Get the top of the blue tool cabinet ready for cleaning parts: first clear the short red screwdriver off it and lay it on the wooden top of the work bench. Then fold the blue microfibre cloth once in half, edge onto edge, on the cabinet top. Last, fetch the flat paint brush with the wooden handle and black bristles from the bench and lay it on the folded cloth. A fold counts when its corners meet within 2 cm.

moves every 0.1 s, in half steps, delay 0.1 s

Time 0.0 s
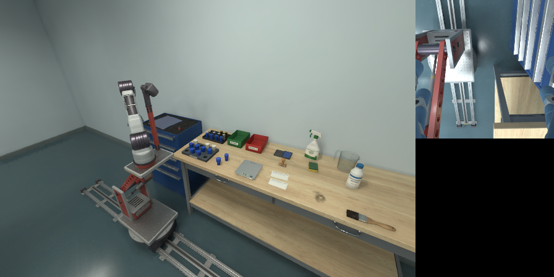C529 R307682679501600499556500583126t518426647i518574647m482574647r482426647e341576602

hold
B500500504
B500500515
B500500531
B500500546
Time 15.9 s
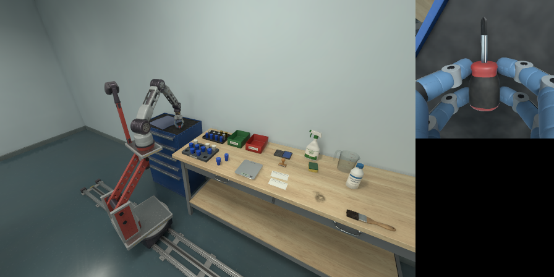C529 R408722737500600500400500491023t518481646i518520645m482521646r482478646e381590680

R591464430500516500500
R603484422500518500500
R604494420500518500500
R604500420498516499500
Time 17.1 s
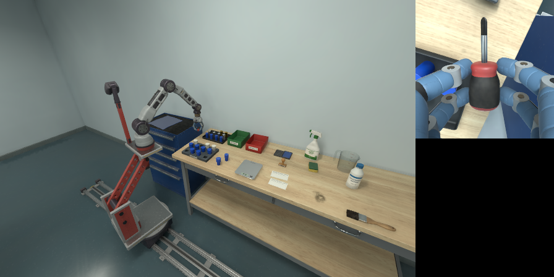C529 R467715691500600500403500525023t518481646i518520645m482521646r482478646e410587653

R604500420500518500500
R603500422498516499500
R604500420498516499500
R604500420498516499500
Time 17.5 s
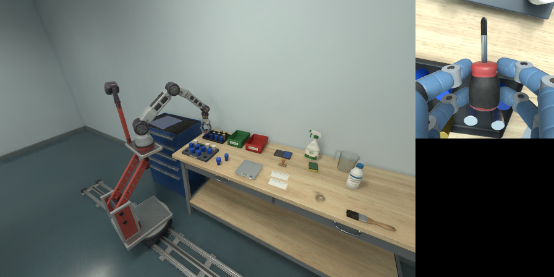C529 R488715675499600500407499537023t518481646i518520645m482521646r482478646e421592644

R604500420500518500500
R604498420501518498500
R604500420500516497500
R604504420498516499500
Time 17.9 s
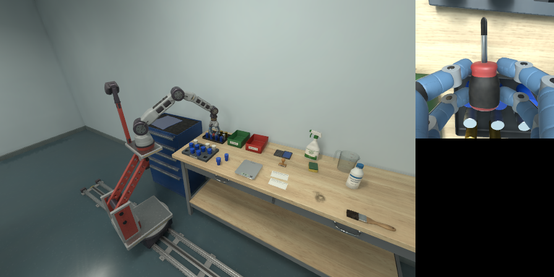C529 R509715659499600500412499548023t518481646i518520645m482521646r482478646e432601636

R601512423498516499500
R595534428500512500500
R581558438
R560582454500502500500
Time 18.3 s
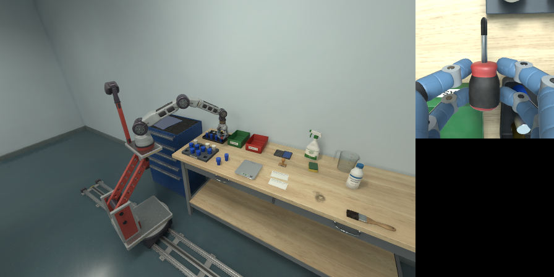C529 R527718646499600500417500555023t518481646i518520645m482521646r482478646e443616628

R537586471
R517582489
R508572496
R503556500
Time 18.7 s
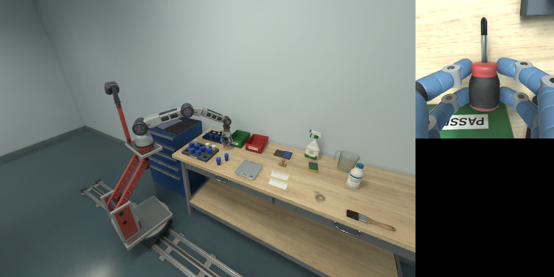C529 R536736639499600500417499556023t518481646i518520645m482521646r482478646e450635624

R501542498
R500522500
R500508500
hold
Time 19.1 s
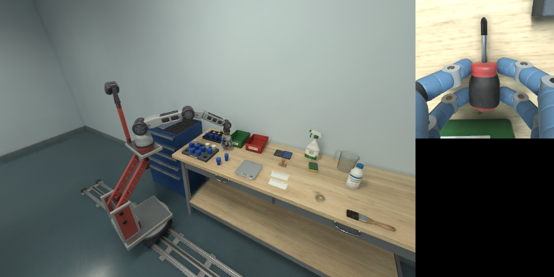C529 R536743639499600500417500556023t518481646i518520645m482521646r482478646e451642625

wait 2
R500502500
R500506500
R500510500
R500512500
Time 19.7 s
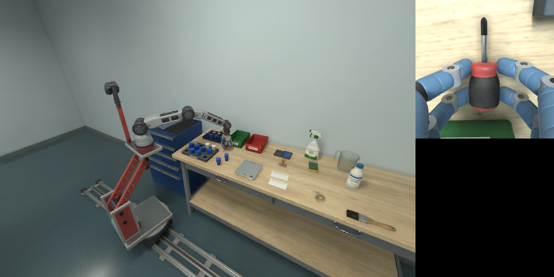C529 R536744639499600500417500556023t518481646i518520645m482521646r482478646e451642625

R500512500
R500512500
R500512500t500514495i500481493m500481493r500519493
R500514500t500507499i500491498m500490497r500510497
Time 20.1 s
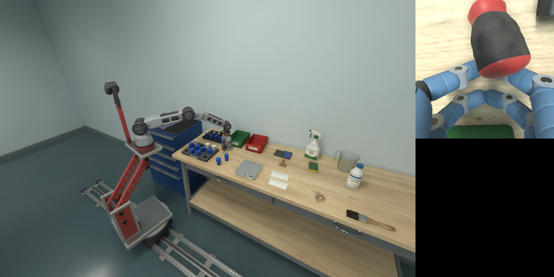C529 R536747639499600500417500556000t518492641i518505640m482506640r482494640e452644625

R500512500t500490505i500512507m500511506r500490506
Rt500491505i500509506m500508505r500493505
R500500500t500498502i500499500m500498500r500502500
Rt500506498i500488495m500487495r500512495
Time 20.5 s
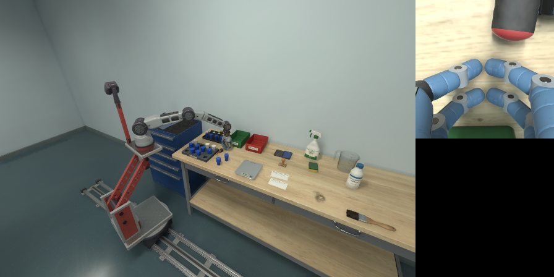C529 R536747639500600500417500556002t518490643i518508643m482509643r482492644e452645625

Rt500510496i500484492m500483492r500516492
Rt500509496i500488494m500486493
hold
R500496500t500491504i500514505m500512504r500488504
R500476500501498498500t500487504i500517505m500516504r500484504
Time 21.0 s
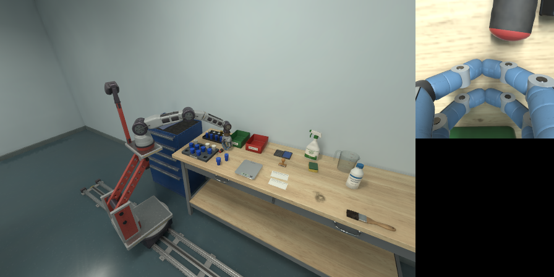C529 R536747639500600500417500556000t518492643i518504642m482505643r482494643e452645625

R500448500501496498500t500484503i500520504m500518503r500482503
R500414500503494500500t500487500i500515501m500514501r500486501
R495394503504494501500t500493500
R480378512506492500500i500504500
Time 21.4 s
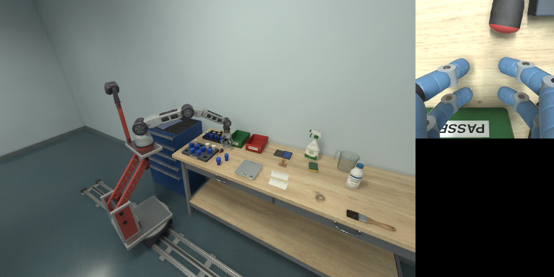C529 R536735639500600501416499554033t518475646i518524646m482524646r482476646e451638624

R457378526504492498500
R429400547504490498500
R403432565506490500500
R387466575506490500500r500501500
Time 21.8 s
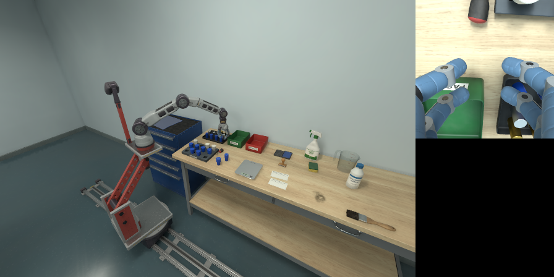C529 R526713646501600504412499548037t518473647i518526646m482526646r482473646e442615625

R379486578504492501500
R378498580504492501500
R378500580506490500500
R378502580506490500500
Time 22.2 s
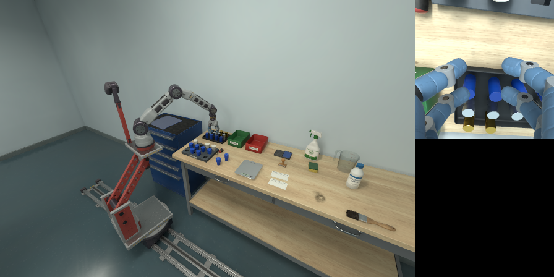C529 R502710661502600508410498543037t518473647i518526646m482526646r482474646e429596632

R379502581506490500500
R379500581504490501500
R379498578504490501500
R378500580506492500500
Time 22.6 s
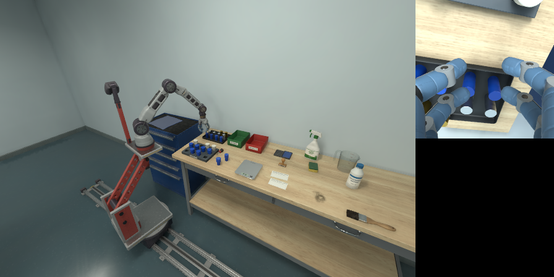C529 R478710677502599511407498536037t518474647i518526646m482526646r482474646e416585639

R378500580506492500500
R378500580506490500500
R380500580506490500500
R379500581506490500500
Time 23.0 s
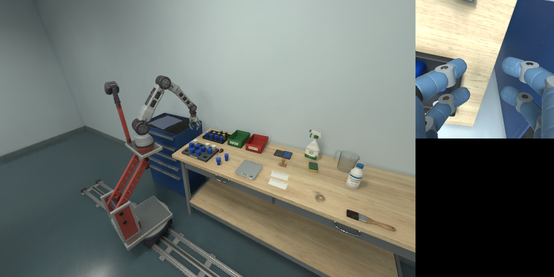C529 R453710693502599515405498530037t518474647i518526646m482526646r482474646e403578646

R379500581506490500500
R378500580506490500500
R378500580506490500500
R378500580506492500500
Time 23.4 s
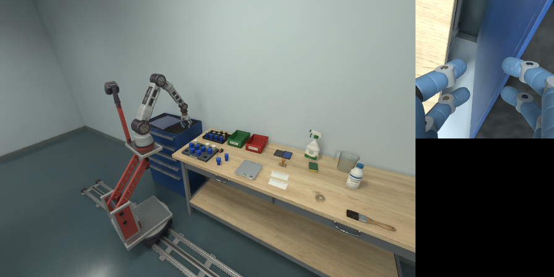C529 R429711709502598518403498524037t518474647i518526646m482526646r482474646e391575653

R378500580504490501500
R378500580504490501500
R378500580507490501500
R378500580507490501500
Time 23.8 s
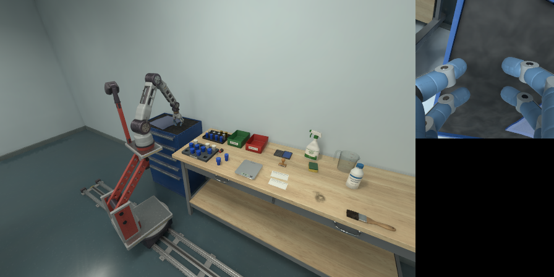C529 R404711725502598521402498517037t518474647i518526646m482526646r482474646e378574661

R378500580506490500500
R379500581506492500500
R378498580506492500500
R378500580506490500500
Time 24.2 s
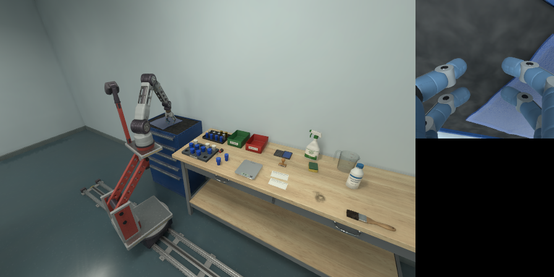C529 R380711741501597525401498511037t518474647i518526646m482526646r482474646e366575668

R378500580506490500500
R378500580507490501500
R378500580506490500500
R378500580506490500500
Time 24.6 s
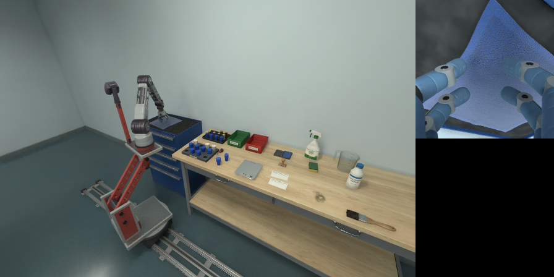C529 R356711757500596528400499505037t518474647i518526646m482526646r482474646e354579676

R379500578506490500500
R377500577506490500500
R379500578506490500500
R383500577506492500500
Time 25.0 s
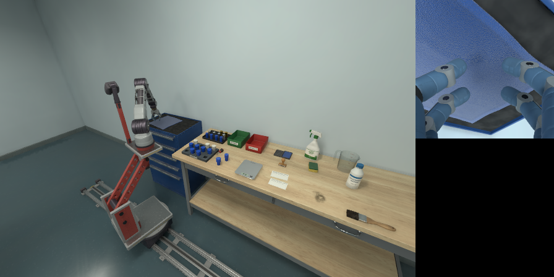C529 R331711773499595531400500498037t518474647i518526646m482526646r482474646e341586683

R391502570504492501500
R403506562504494501500
R418512554
R431520544
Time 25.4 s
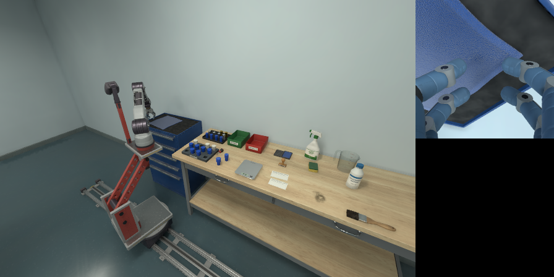C529 R310711787498594534400500493037t518474647i518526646m482526646r482474646e330596690

R448526534
R469532521
R487530510
hold
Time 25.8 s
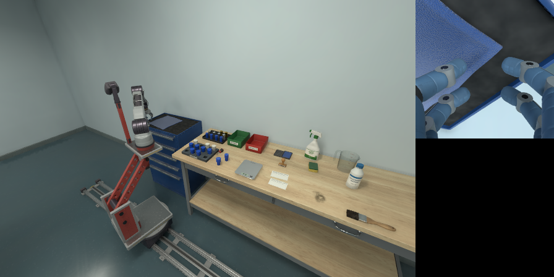C529 R301717793498594534400500493037t518474647i518526646m482526646r482474646e324606695

hold
R500500500
hold
hold
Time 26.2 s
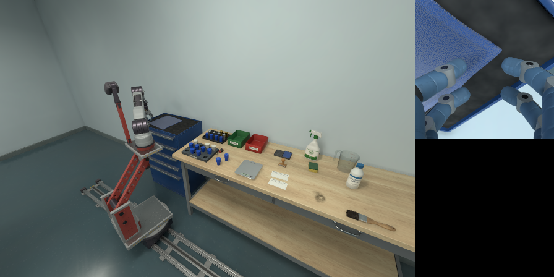C529 R301718793498594534400500493037t518474647i518526646m482526646r482474646e324607696

R502512510500494500500
R505530522500488500500
R505544528500488500500
R505542522500490500500
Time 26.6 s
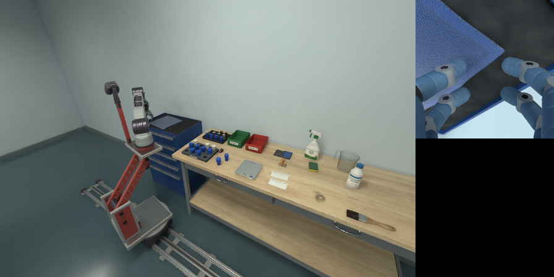C529 R301721795496594534401500489037t518474647i518526646m482526646r482474646e324610698

R502534513
R502528507
R499516502
hold
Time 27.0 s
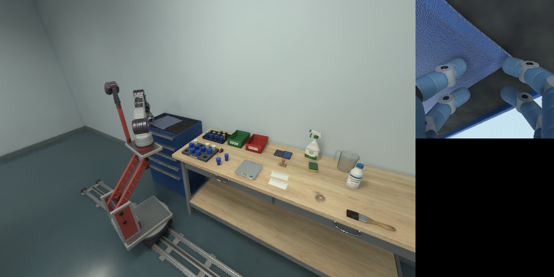C529 R302728798495594534401500485037t518474647i518526646m482526646r482474646e324617701

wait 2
Rt500501500
R500504500
R500510500
R500514500
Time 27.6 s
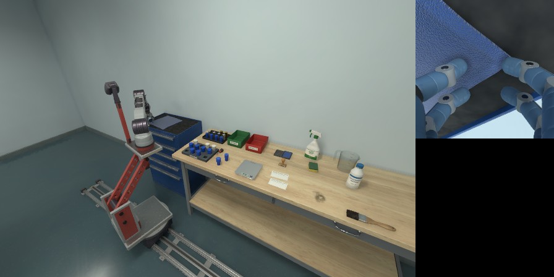C529 R302729798495594534401500485037t518474647i518526646m482526646r482474646e324617701

R500500500
hold
hold
Ri500499500
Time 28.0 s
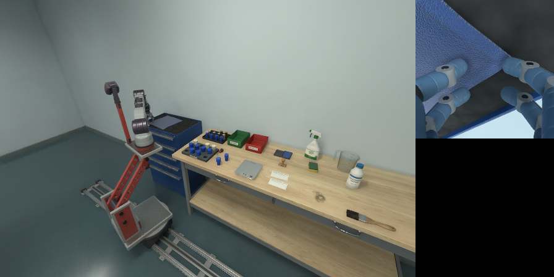C529 R302729798495594534401500485036t518474647i518526646m482526646r482474646e324617701

hold
hold
R500502500
R500504500
Ri500500501
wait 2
Rt500503500i500497500m500497500r500503500
R502504501t500505500i500494500m500496500r500505500
R504506501m500496500
Rt500505500i500495500m500496500r500505500
R506506500t500505500i500495500m500496500r500505500
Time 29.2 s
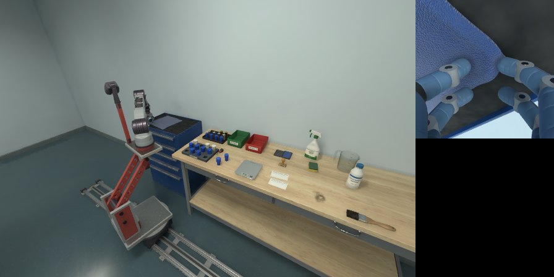C529 R302729799495594534401500485027t518479647i518521647m482523646r482479646e324617701

Rt500505500i500495500m500496500
R504506501t500505500i500495500m500496500r500505500
R504506501t500505500i500495500m500496500r500505500
Rt500505500i500495500m500496500
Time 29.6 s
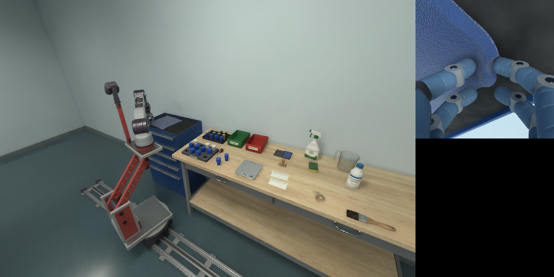C529 R303729799495594534401500485016t518484646i518516646m482518646r482484646e325617702

R504506501t500505500i500496500m500496500r500505500
R504506501t500505500i500496500m500496500r500505500
R506506500t501505500i500496500m500496500r500505500
R506504500t501504500i500496500m500496500r500505500
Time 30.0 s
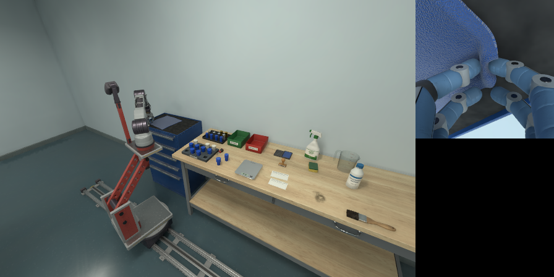C529 R304729799495594534401500485006t518490646i518511646m482514646r482489647e325617702

R504506501t501505500i500495500m500496500r500505500
R504506501t500505500m500496500r500505500
R506508500t500501500i500499500m500495500r500505500
R506508500i500499499m500495500r500505500
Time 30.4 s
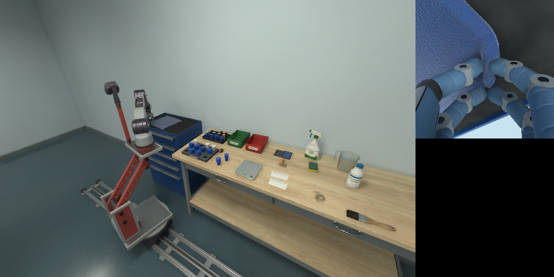C529 R305729799495594534401500485004t518492648i518512648m482509647r482495647e326617702

R504508501m500495500r500505500
Rm500494499
Ri500499500m500493499
Rm500492499
R500498500t500507497i500490496m500488494r500514493
R505486497500504500500t501513493i500480491m500479488r500523487
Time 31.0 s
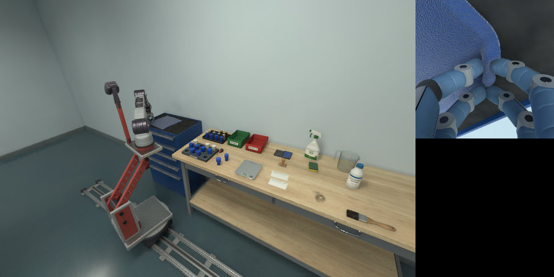C529 R305729799495594534401500485005t518493647i518513647m482507649r482495649e326617702

R512468492501508498500t501518491i500474487m500473483r500530482
R519448487501514498500
R521434484500518500500
R527430478500524500500
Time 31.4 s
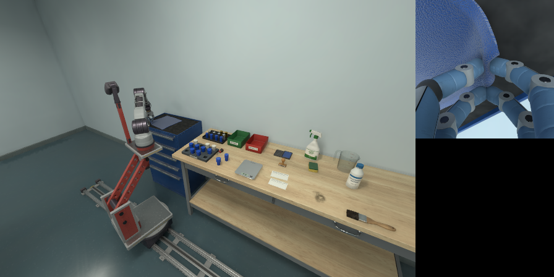C529 R307722797497594534400500492002t518494646i518512646m482506647r482497648e327612699

R532432472500530500500
R536438467500536500500
R541446467499540502500
R545452462499544502500t501517491
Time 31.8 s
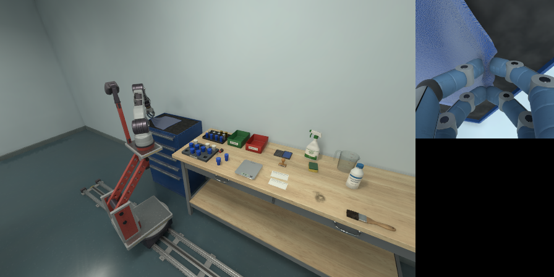C529 R313710792503594535400500510002t518494647i518511646m482506647r482497648e329601693

R549458458500546500500
R550466453500548500500
R551474452500550500500
R553482453497552500500
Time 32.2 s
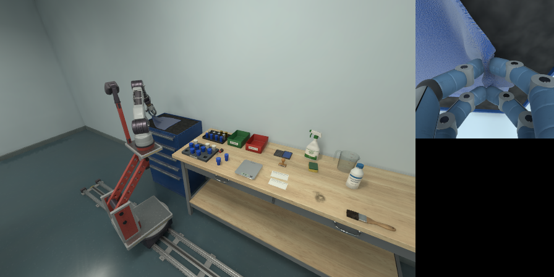C529 R324701783514594532410499544002t518494647i518511646m482506647r482497648e331591686

R552488455498550499500
R544494461500544500500
R533496467500534500500
R520498483500520500500
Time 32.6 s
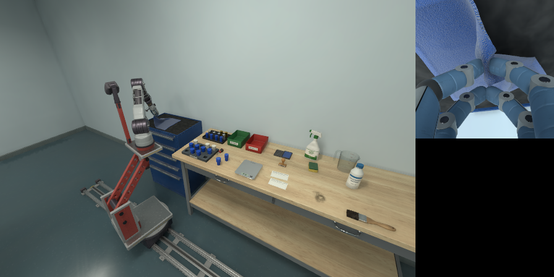C529 R334699774524594526429499570002t517494647i518511646m482506647r482497648e334586682

hold
R501498498500502500500
hold
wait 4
R517510483498510499500
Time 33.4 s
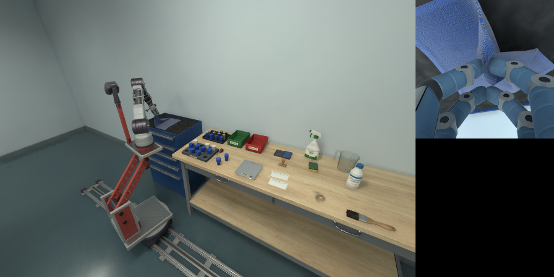C529 R336698772525594524433499574002t517494647i518511646m482506647r482497648e334585681

R535520464497520500500
R554532446499528502500
R560540438500532500500
R561552437500534500500
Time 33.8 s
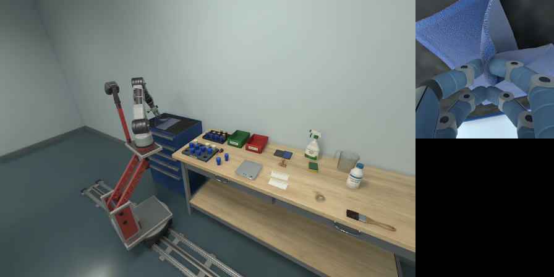C529 R343703764528594519444500583002t517494647i518511646m482506647r482497648e336584680

R558558441498534499500
R552564447497530500500
R544566454497524500500
R534560463500518500500
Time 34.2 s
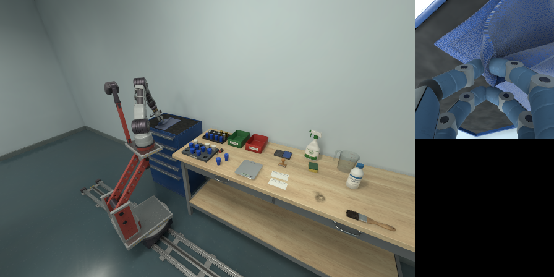C529 R355715753532594512463501593002t517494647i518511646m482506647r482497648e340585681

R526552472500514500500
R517540480500510500500
R514530486500506500500
R506514492500504500500
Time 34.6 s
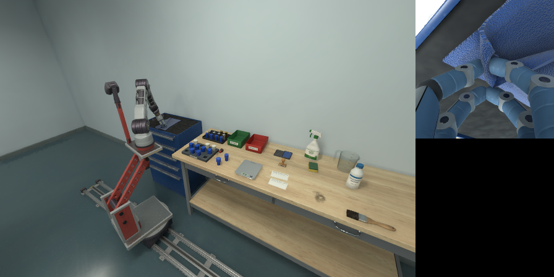C529 R359724748533594509471501596002t517494647i518511646m482506647r482497648e343589685

hold
R500500500
R500500500
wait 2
R501492498
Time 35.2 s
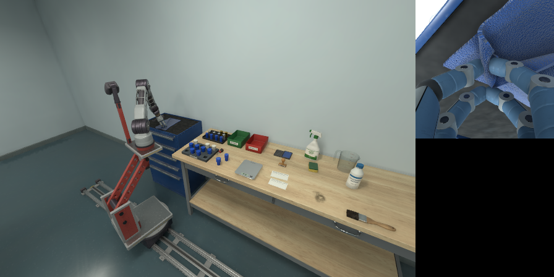C529 R360725747533594509473501596002t517494647i518511646m482506647r482497648e343590686

R505484497
R510482495
R512488495
R512500495
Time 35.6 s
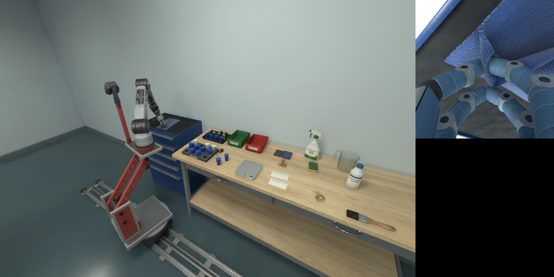C529 R361723746533594509473501596002t517494647i518511646m482506647r482497648e344588685

R511510493
R507516495
R505514497
hold
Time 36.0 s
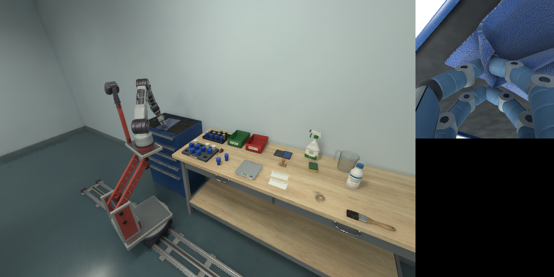C529 R363725745533594509473501596002t517494647i518511646m482506647r482497648e345588685

R501504498
hold
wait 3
R501500498i500476488m500474485r500527483
R502500494t501507495i500486493m500486491r500515490
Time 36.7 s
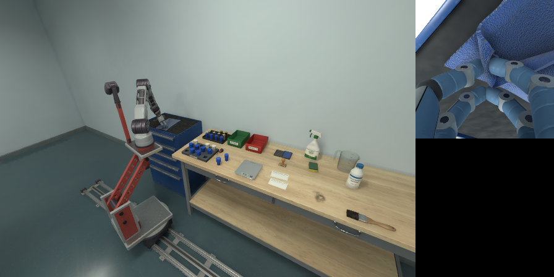C529 R363725745533594509473501596002t517494647i518511646m482506647r482497648e345589686

R502498491t501491499i500503498m500506497r500493497
R503496490t501482500i500514500m500518499r500479499
R503490487t501481500i500517501m500518500r500478500
R506484484i500514502r500483501
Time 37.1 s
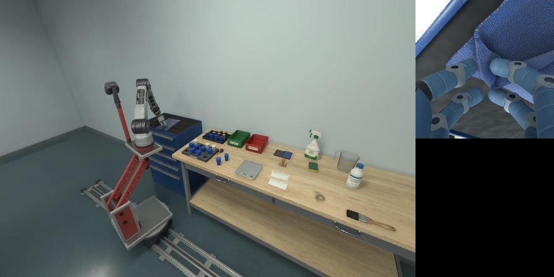C529 R364725743533594509473501596021t518481646i518517645m482516646r482486646e345588685

R504472483t500496500i500506501m500507501
R504462485500498500500
R497450500500488500500
R489446519500476500500
